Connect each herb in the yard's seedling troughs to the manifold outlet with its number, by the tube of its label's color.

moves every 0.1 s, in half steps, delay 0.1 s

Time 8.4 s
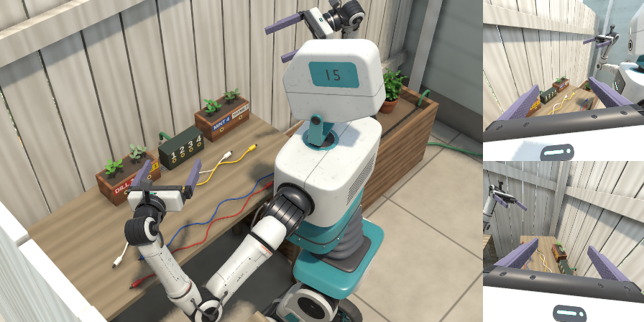C546 R518754624408523469466488593128e585811665 L449770513518518597597483485128e468826438

R490524500505498491460 L482530499490502502460
R486538498509496484460 L469550499484504503460
R480550499513496480460 L459566499478504504500
R476562500516496475460 L453580498471506507460
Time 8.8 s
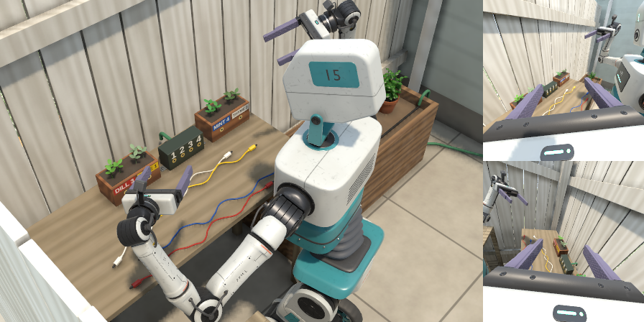C546 R516760624411533469463486592094e585811665 L444778513519526595597483485096e468825437

R474570500517496471460e507482503 L449586497467508510460
R474572500519496468467e511474504 L451582498465508510465
R474572500519496470500e501476504 L455576500466508512500e498432478
R474572500517496471500e498472502 L457572497466508514500
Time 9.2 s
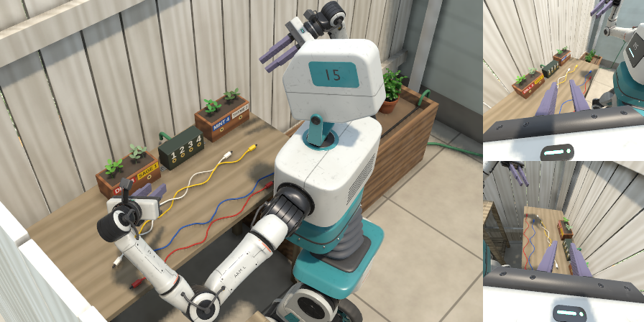C546 R510775624421555472457483589032e586807666 L434796512523549584597485482032e467817434

R474572500517496469500e488474502 L457568497468508514500e484450503
R474572500519496468500e482472503 L459566497468508514500
R472572501519494470500e478470500 L461564497468508516500e466500536
R474572500517494471500e476470500 L464562500468510516500e468494536
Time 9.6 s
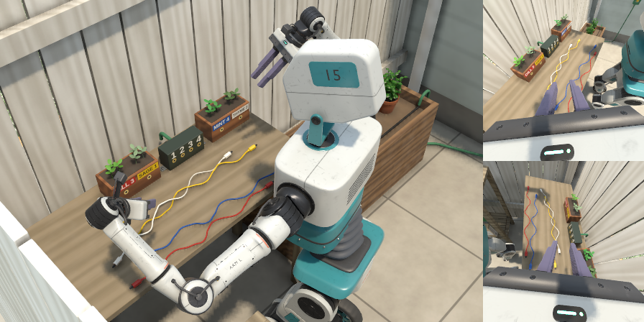C546 R505790624435573478451482585032e583801666 L426809511522568570597490479032e464807435

R473572499517496471500e469468497 L465558500466510516500e475486529
R473572499519496470500e463466496 L467556500466508516500e476482526
R472572501519494470500e456468493 L467556498468508516500e478486526
R474572500517494469500e454468490 L467554498468510516500e482488525
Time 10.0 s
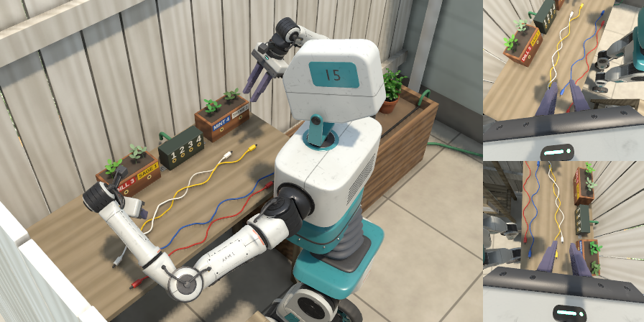C546 R498807624457590488442483580032e576794666 L417823511517587547596496473032e458805442

R474574500517496469500e449466486 L469554499468510516500e482490525
R474574500519496470500e444466483 L469552499468508516500e482492525
R473572499519496470500e437474478 L469550499468508516500e484492527
R473572499519494470500e432478473 L469550499468510516500e484492527
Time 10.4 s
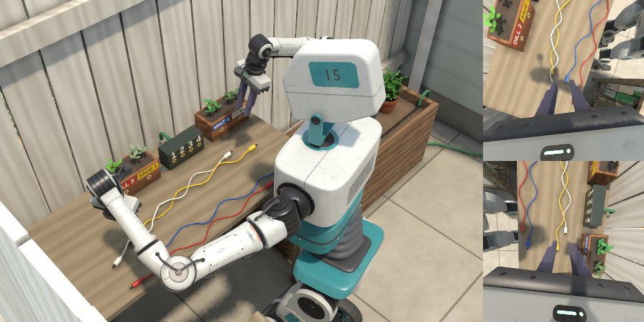C546 R492823624480598500436487575032e565787663 L410835511509597523594499466032e453803448

R472572501517494471500e431474467 L471550499468508516500e484492527
R472572501517496471500e428478462 L471548499468508516500e485494529
R471572499520496472500e423484454 L471546499469508518500e483500531
R471572499520494472500e420492447 L471548499468508516500e482506536
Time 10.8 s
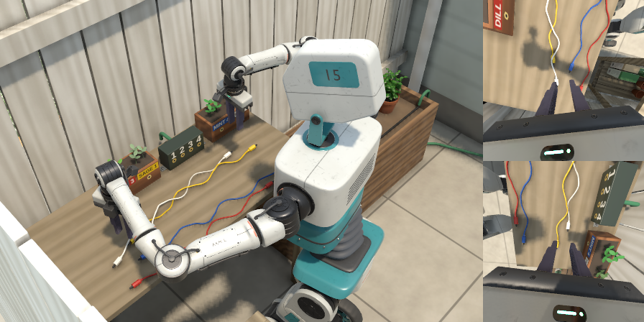C546 R487837624500599511431492572032e549782655 L405844511500600502592501461032e450801455

R471570499517494471500e420498439 L471548499468506516500
R471564499516496473500e428500435 L474544500470506515500
R474554500515496479500 L478540500472506513500e486498539
R478542500510496488500 L482530499477504510500e489496532
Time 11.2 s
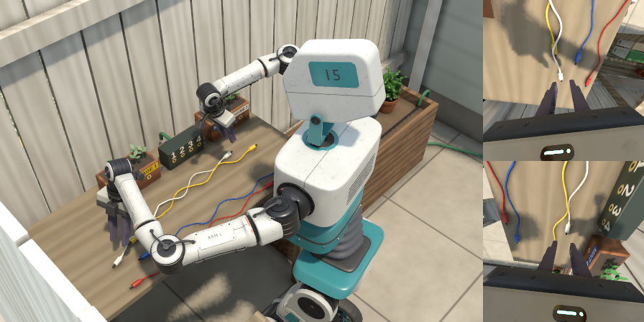C546 R480854624523594526427499568032e532781642 L398856511487596476589501455032e447803463

R484534499505498493500 L486522500483502507500e494500523
R490522500 L492516499489502506500
R492512501 L496508499492500503500
L500504500
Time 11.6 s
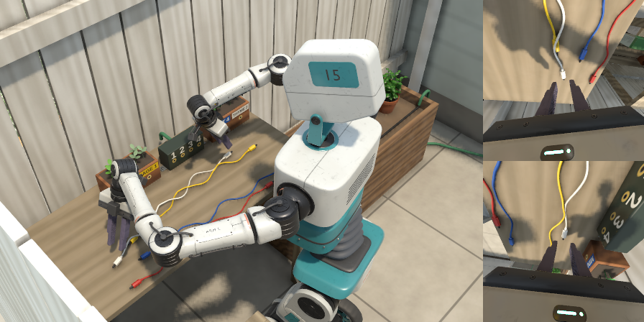C546 R477860624528591530426501568032e525785635 L395860510482592465588500453032e445803469

L500502500
hold
hold
R500516500496502503500 L500516498504502499500
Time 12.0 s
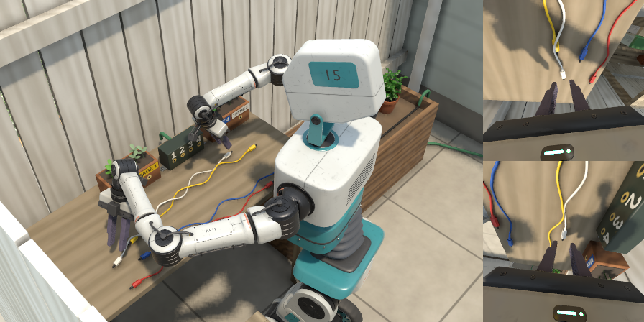C546 R476861624528591530426500567032e525786635 L395861510482591464589500454032e445803469

R502534502495504505500 L497534496508502497500
R505548503493504507500 L495548495510500496500
R505554503492506510500 L495554493511500496500
R507552505 L497550492510500496500
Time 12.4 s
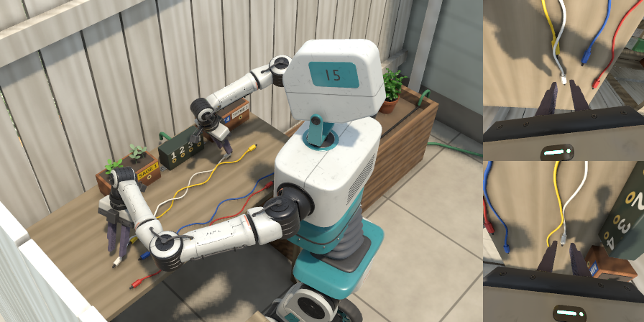C546 R477868625524594525428500569032e526789638 L394868509483594469588500453032e446805467

R505542505 L497540494
R503530504498500502500 L497530494
R503520504 L497522496
R502510502500500500500 L500510498
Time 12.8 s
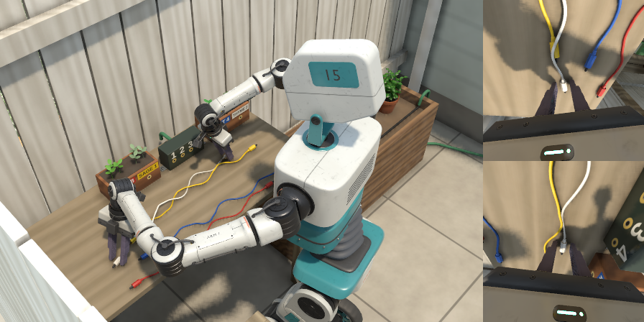C546 R478877626522595523429500570032e528793640 L394877508484595472588501453032e447808465

hold
hold
R500502500500500500468 L500502500500500500468
hold
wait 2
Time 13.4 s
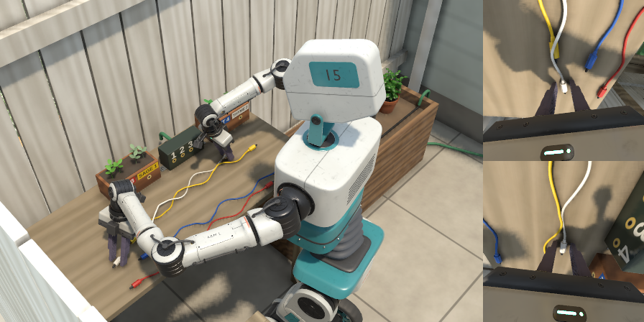C546 R478877626523595523429500570032e528794640 L394877508484595472588501453032e447809465

hold
hold
hold
hold
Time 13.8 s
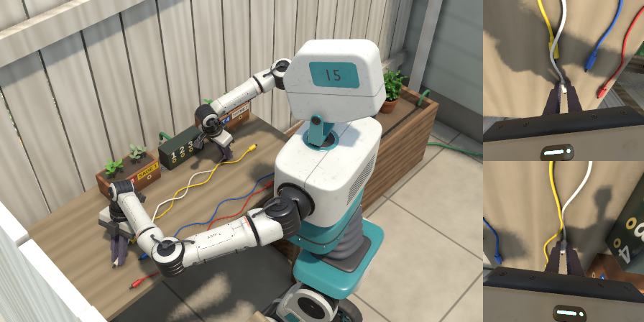C546 R478877626523595523429500570014e528794640 L394877508484595472588501453014e447809465

R498490502500498500500 L501486504500502500500
R498478502502494500500 L501468508500504500500
R502466502502488500500 L506442511498514502500
R502460502504482497500 L509426515496524503500
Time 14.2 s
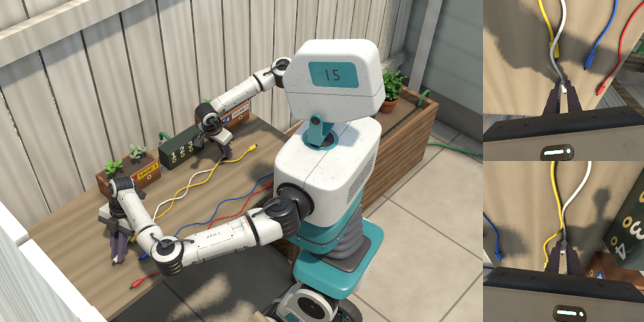C546 R478875626522594524428500569014e529793641 L394874509484595472588501452014e446808465

R503452504504476497500 L509414519496530503500
R503450504504472497500 L510412523497534505500
R503448504504470497500 L515414530499536504500
R503446504504470497500 L523420539499536504500
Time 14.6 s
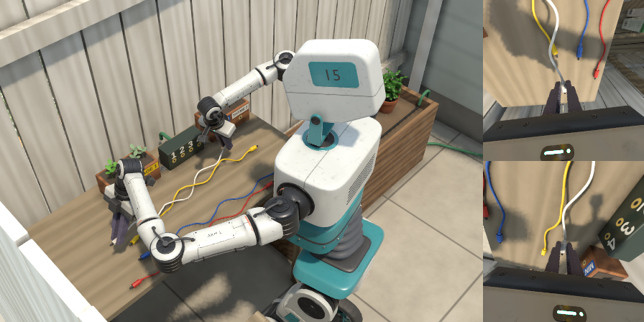C546 R478864627518593531415499553014e530787642 L396854513474593475573503431014e446802463

R503446506506470499500 L530436554499536504500
R506448509504470499500e507482503 L538452567501536504500e495468517
R508450513504470499500e527466514 L543470574501536504500e494472521
R513452518502470502500 L546486579503538504500e493488528
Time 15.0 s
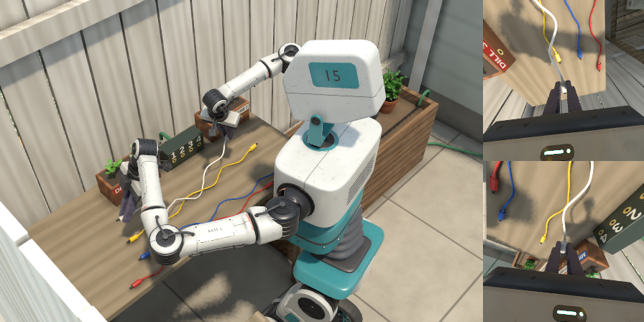C546 R479853628511592537405499532014e533780643 L403841526464592484551505414014e446796465

R518456521502470502500 L546498579502538502500e493498528
R521464527502470500500 L546504579502536502500
R526472534502470500500 L546506581504536501500
R529480538500470500500 L548506581504536501500
